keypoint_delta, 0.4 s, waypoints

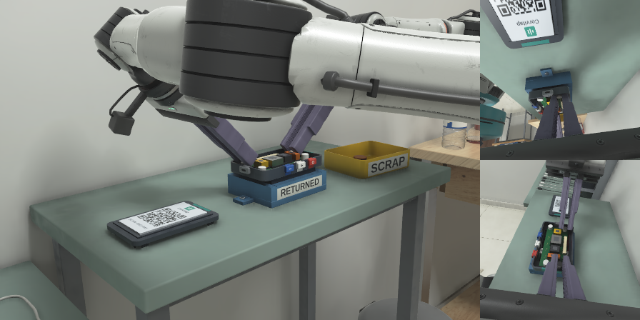R 84 190 802, -55 70 -46, -64 -1 77, 11. L 0 190 738, 54 70 47, -65 -1 76, 11. Base. Camera 257, -1 26 97, 100 3 0

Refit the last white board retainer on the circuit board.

R498500500497503508510504492 L500499501507502490493501506
